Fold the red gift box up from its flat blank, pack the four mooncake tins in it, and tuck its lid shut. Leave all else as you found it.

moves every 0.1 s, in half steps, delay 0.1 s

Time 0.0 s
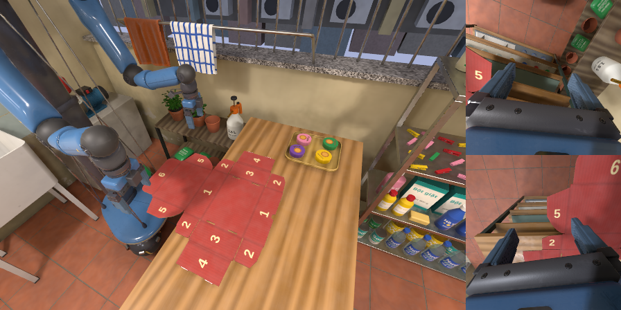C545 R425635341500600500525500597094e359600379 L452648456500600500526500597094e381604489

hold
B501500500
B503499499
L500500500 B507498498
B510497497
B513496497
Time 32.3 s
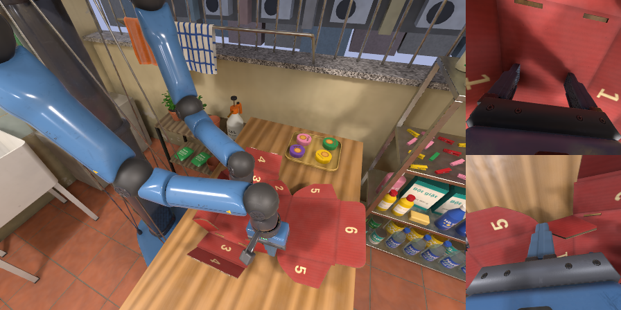C545 R524650308521597491410523537000e433603334 L506668350500600500592500461080e460604415

R445492527494500486500
R448504527494500486500
R453512524494500486500
R460518520496500490500
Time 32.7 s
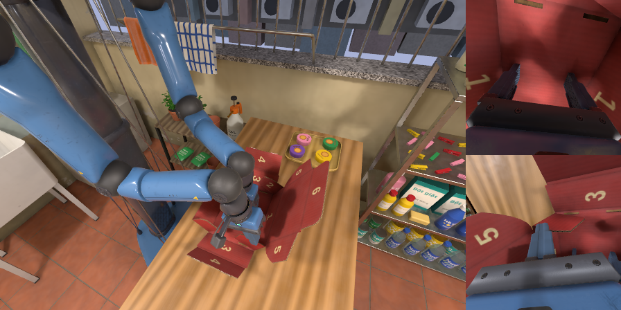C545 R513648314533593486414536536000e415609339 L506668350500600500592500461080e460604414

R469522514499500493500
R479526507
R487530504
R493526501
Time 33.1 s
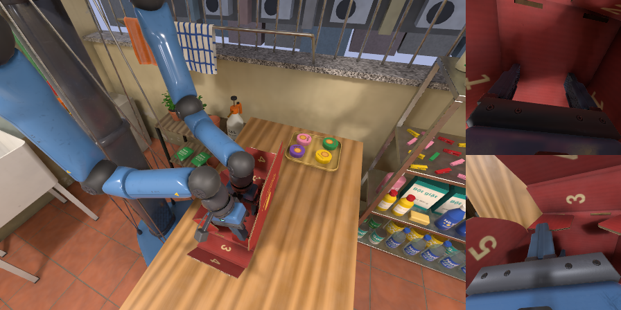C545 R507651317539591484416542535000e407610341 L506668350500600500592500461080e460604414

hold
hold
L496484507497500494500
L489444514496500490500
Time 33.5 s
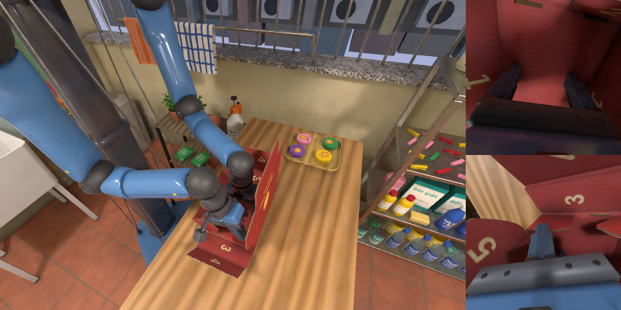C545 R507651317540590484417543535000e407610341 L506668350500600500592500461080e460604414

L476424530494498486500
L463430548494498486500
L462440558496500487500
L469450559496500490500
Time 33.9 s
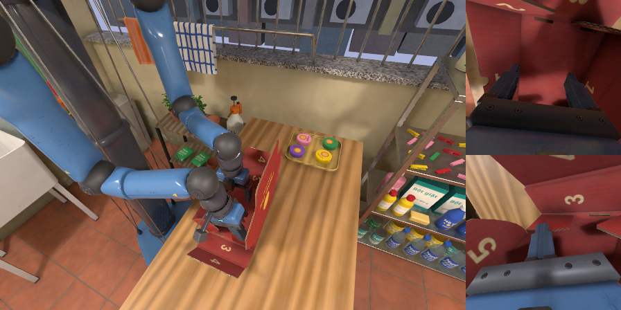C545 R507651317539591484417542535000e407610341 L500652359511599495592488462080e449609428

L489470562497498494500
L509486565
L520496565
L524502561
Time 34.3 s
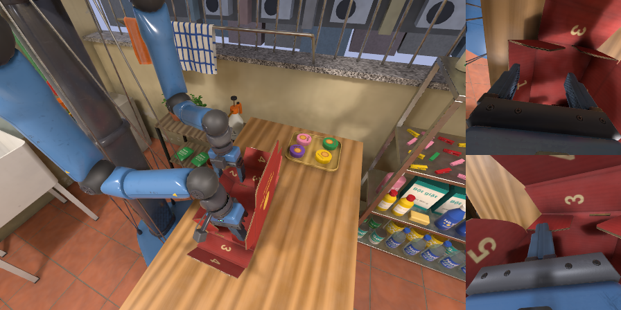C545 R507651317539591484417542535000e407610341 L497647371515599493592484463080e444611436

L517504537
hold
hold
hold
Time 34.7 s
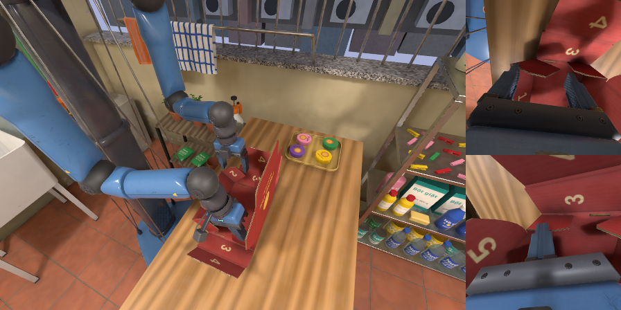C545 R507651317539591484417542535000e407610341 L500647379514599494592484463080e441611440

hold
hold
L506502497
hold
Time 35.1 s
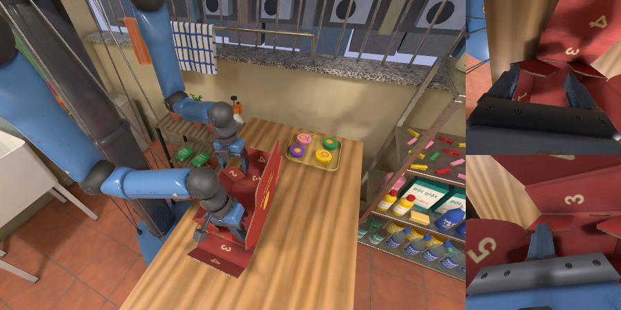C545 R507651317539591484417542535000e407610341 L500647379514599494592484463080e441611440

L503502497
hold
hold
L511504494
L523506489
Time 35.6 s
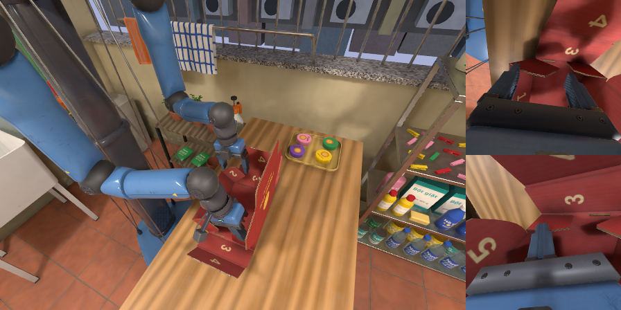C545 R507651317539591484417542535000e407610341 L501647379514599494592484463080e442611439

L534502483503500503500
L544500479504500507500
L551508474504500510500
L551516474504500513500
